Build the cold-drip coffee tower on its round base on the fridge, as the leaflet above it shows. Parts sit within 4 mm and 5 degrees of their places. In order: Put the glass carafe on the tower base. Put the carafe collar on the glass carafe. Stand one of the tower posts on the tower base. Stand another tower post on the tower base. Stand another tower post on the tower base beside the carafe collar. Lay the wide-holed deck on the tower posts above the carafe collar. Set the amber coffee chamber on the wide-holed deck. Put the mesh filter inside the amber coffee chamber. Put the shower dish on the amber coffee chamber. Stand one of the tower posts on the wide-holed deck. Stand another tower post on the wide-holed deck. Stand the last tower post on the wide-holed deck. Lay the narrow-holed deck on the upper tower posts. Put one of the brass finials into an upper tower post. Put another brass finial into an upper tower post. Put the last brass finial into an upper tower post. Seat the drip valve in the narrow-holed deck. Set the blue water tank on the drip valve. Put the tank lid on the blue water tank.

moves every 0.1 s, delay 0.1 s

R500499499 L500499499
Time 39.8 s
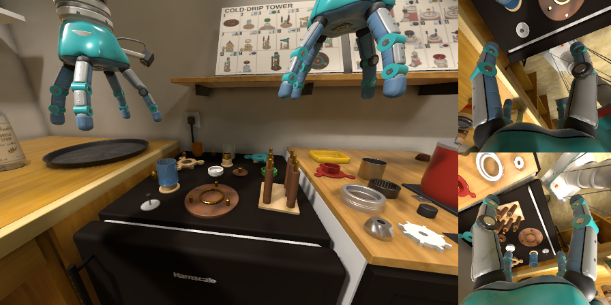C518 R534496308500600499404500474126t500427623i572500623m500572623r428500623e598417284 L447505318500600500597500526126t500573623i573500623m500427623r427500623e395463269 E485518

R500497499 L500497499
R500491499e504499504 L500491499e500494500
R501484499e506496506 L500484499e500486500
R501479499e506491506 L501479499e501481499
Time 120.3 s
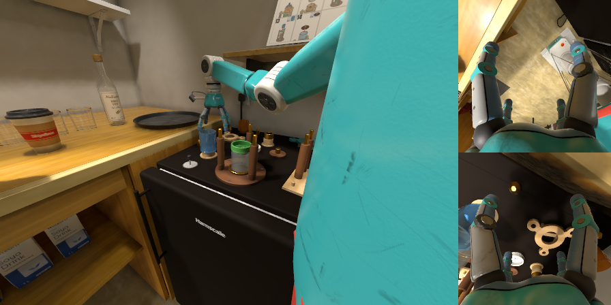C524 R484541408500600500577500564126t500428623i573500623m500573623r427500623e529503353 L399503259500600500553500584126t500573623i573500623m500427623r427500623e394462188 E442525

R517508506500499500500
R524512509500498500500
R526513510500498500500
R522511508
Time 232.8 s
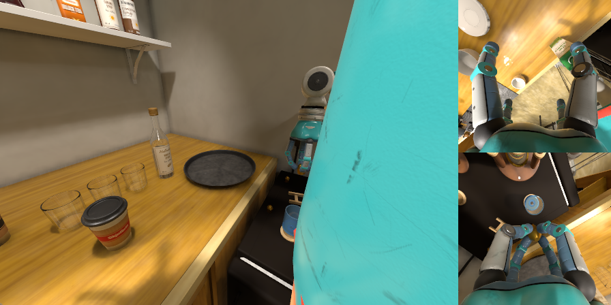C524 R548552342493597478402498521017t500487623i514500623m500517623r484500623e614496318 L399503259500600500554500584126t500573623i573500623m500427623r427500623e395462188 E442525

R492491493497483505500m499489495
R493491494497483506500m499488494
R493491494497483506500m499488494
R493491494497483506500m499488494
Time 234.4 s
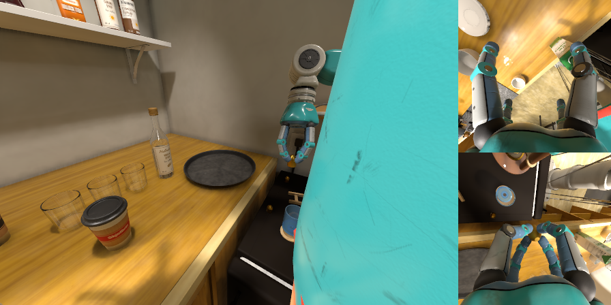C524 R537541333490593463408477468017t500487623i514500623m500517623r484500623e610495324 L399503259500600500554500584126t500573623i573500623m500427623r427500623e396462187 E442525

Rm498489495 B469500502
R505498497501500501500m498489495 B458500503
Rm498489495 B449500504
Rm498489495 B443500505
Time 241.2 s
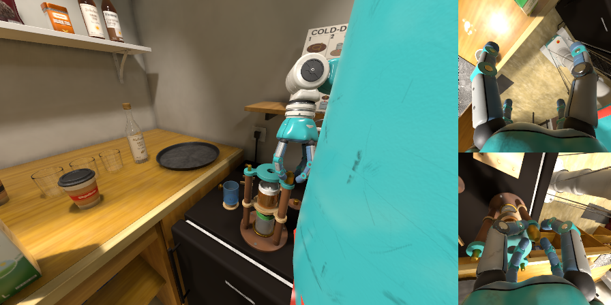C524 R534548325491595471412479457032t500477623i523500623m500523623r477500623e609497325 L399503259500600500554500584126t500573623i573500623m500427623r427500623e395462188 E442525

R500481504
R501485509
R503492517501501500500
R507499524502503499500
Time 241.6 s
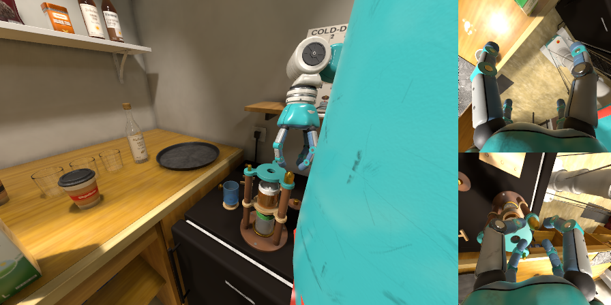C524 R534541328491595471412479457041t500473623i527500623m500527623r473500623e609495326 L399503259500600500554500584126t500573623i573500623m500427623r427500623e395462188 E442525

R514503529503508497500
R521505532505512496500
R525508532507514496500
R525512532508515496500
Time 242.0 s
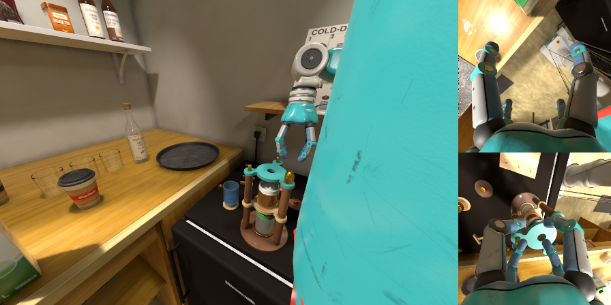C524 R541543342492597478406485468042t500473623i528500623m500528623r472500623e611494324 L399503259500600500554500584126t500573623i573500623m500427623r427500623e395462188 E442525

R522515532508516496500
R518517531508515496500
R513518527506512497500
R508515521504508499500
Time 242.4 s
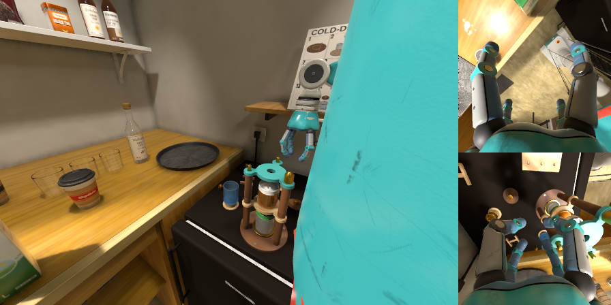C524 R550550356494599491401493489042t500473623i528500623m500528623r472500623e613495320 L399503259500600500554500584126t500573623i573500623m500427623r427500623e395462188 E442525

R504508512503504500500
hold
hold
hold
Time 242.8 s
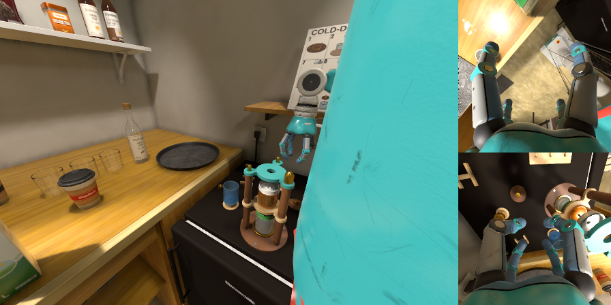C524 R551554361494600494400494494042t500473623i528500623m500528623r472500623e612497320 L399503259500600500554500584126t500573623i573500623m500427623r427500623e395462188 E442525

R500499500
R500502500e499504501 L500502499e500504500
R500508500e499509501 L500509499e500510500
R501515499e500515501 L501515499e500516500
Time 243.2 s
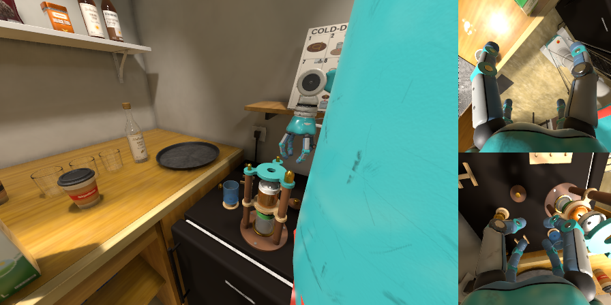C524 R551554361494600494400494494042t500473623i528500623m500528623r472500623e612496321 L399503259500600500554500584126t500573623i573500623m500427623r427500623e395461188 E442525

R501521500e500520501 L501520500e500521500
R500525500e499523501 L501525500e500525500
R500525500e499523501 L500526500e499525500
R500523499e499523500 L500523500e499524500
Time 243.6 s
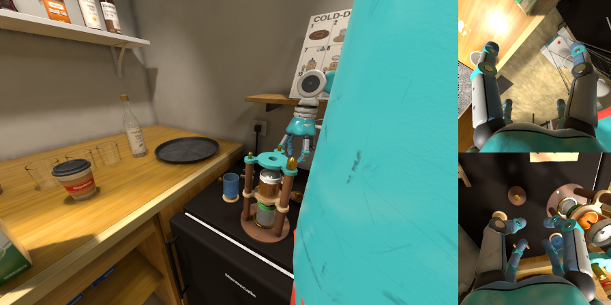C524 R551555361494600494400494494042t500473623i528500623m500528623r472500623e612495321 L399504259500600500553500584126t500573623i573500623m500427623r427500623e395461188 E442525

R501519499e500520500 L501519499e500521500
R501519499e500520500 L501519499e500520500
R501521500e499521501 L501520500e500521500
R500521500e499522501 L500520500e500522500
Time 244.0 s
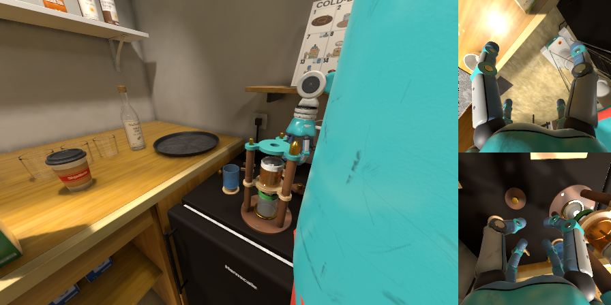C524 R551555360494600494400494494042t500473623i528500623m500528623r472500623e612495321 L399505259500600500554500584126t500573623i573500623m500427623r427500623e395461188 E442525

R500520500e499521501 L500520500e500522500
R500520499e499521500 L500520499e500522500
R501518499e500519500 L501518499e500520500
R501515500e500519501 L501515500e500519500
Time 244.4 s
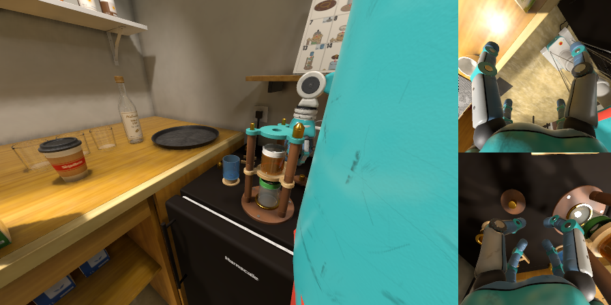C524 R551556360494600494400494494042t500473623i528500623m500528623r472500623e612495321 L399505259500600500554500584126t500573623i573500623m500427623r427500623e395461188 E442525

R500511500e500516501 L501510500e500516501
Re500509500 L500504500
hold
hold
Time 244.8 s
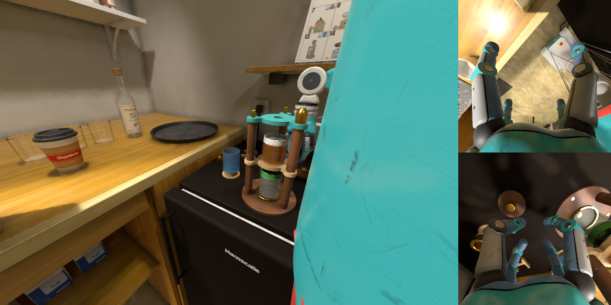C524 R551553361494600494400494494042t500473623i528500623m500528623r472500623e613495321 L399502259500600500554500584126t500573623i573500623m500427623r427500623e395461188 E442525

L501500499
R501500500
hold
R498500507500501500500
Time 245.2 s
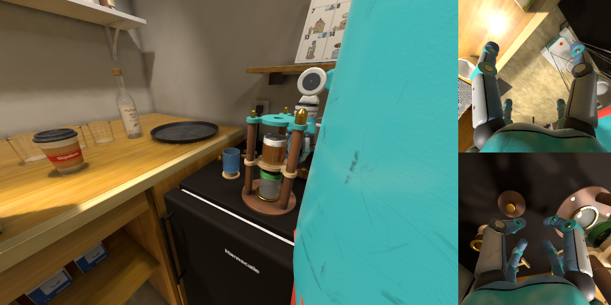C524 R551554360494600494400494494042t500473623i528500623m500528623r472500623e613495321 L399503259500600500554500584126t500573623i573500623m500427623r427500623e395462188 E442525

R494501516
R491501523502505499500
R489501527505511498500
R489501527507514499500
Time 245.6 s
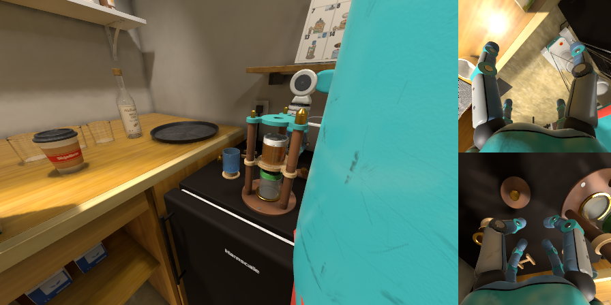C524 R548555370495600498400495503042t500473623i528500623m500528623r472500623e607496327 L399503259500600500554500584126t500573623i573500623m500427623r427500623e395462188 E442525

R490501526508515499500
R491501525509516499500
R490501526509516500500
R490501525508516501500
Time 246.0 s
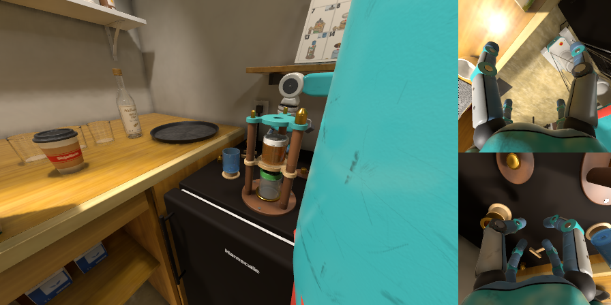C524 R543556382497599511404495526042t500473623i528500623m500528623r472500623e602498332 L399503259500600500554500584126t500573623i573500623m500427623r427500623e395462188 E442525

R491501525508516501500
R491501525509516502500
R491501525509516503500
R491501526509516503500
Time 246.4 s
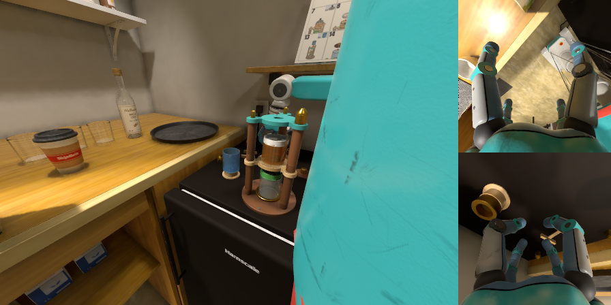C524 R539556394499597524413487548042t500473623i528500623m500528623r472500623e596502336 L399503259500600500554500584126t500573623i573500623m500427623r427500623e395462188 E442525

R491501526509516503500
R490501525509515504500
R490500524509514504500
R489500530507511503500
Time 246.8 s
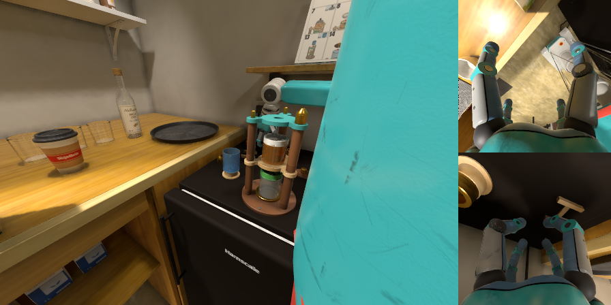C524 R535557404501594535425477562042t500473623i528500623m500528623r472500623e591505339 L399503259500600500554500584126t500573623i573500623m500427623r427500623e395462188 E442525

R487502538504507502500
R485502543502503501500
R484502544501501501500
R485501541
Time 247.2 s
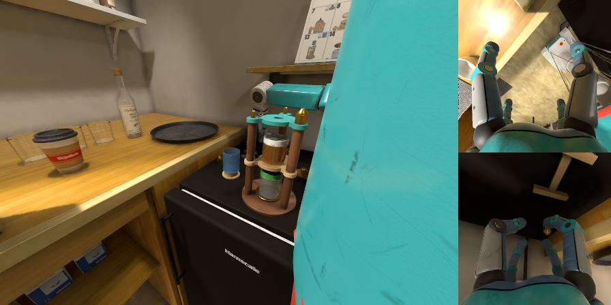C524 R529558421502592540432472568042t500472623i528500623m500528623r472500623e578508345 L399503259500600500554500584126t500573623i573500623m500427623r427500623e395462188 E442525

R488501534
R491500526
R493499518
R497499510
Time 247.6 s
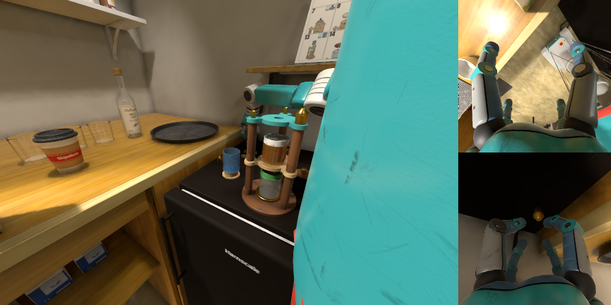C524 R523559436502592540432472568042t500472623i528500623m500528623r472500623e561507351 L399503259500600500554500584126t500573623i573500623m500427623r427500623e395462188 E442525

R500499503
hold
hold
R499504496
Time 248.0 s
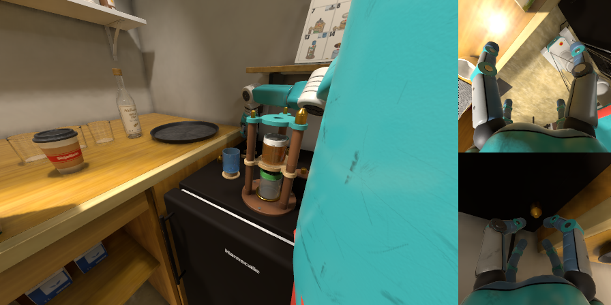C524 R523560437502591540432471568042t500472623i528500623m500528623r472500623e557506353 L399503259500600500554500584126t500573623i573500623m500427623r427500623e395462188 E442525

R498511492
R499516493
R500517497
R500515499
